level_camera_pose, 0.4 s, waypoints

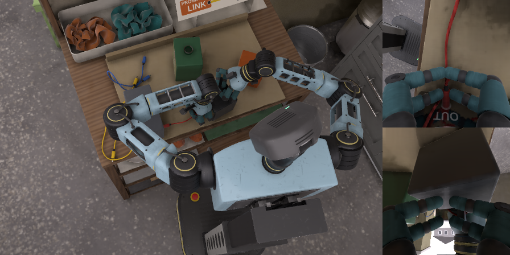R 182 1287 594, -63 78 -9, 16 2 -99, 7, tips 19 -11 106, 19 11 105, -19 12 108, -19 -12 108. L 111 1373 530, -9 99 -6, -57 0 82, 0, tips 19 3 110, 19 -7 110, -19 -11 108, -19 12 108. Base. Camera 2285, 6 94 33, 100 -7 0
R546822398437578491516502401007t500500500i500500500m500500500r500500500 L528843382491599494443500582000t500500500i500500500m500500500r500500500 B500500500

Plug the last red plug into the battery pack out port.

R546825398437577490516500401008t500499503i500500502m500499500r500501500 L528843383491599494443500582011t500513500i500490499m500493501r500507500
